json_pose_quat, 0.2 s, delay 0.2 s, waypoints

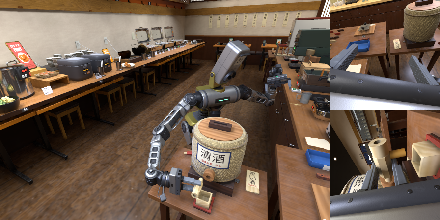R 562 -419 820, 57 82 0, 3 -2 -100, 28. L 265 277 1057, 71 -64 -30, -70 -61 -37, 110. Base. Camera 1010 -701 1446, -85 27 -45, 32 95 -3
{"right": {"position": [0.562, -0.419, 0.820], "rotation": [0.670, -0.680, 0.199, -0.221], "gripper": 0.028}, "left": {"position": [0.265, 0.277, 1.057], "rotation": [0.100, 0.679, -0.432, 0.584], "gripper": 0.110}, "base": [0.000, 0.000, 0.000]}

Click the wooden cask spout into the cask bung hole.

{"right": {"position": [0.577, -0.403, 0.821], "rotation": [0.673, -0.675, 0.213, -0.215], "gripper": 0.000}}
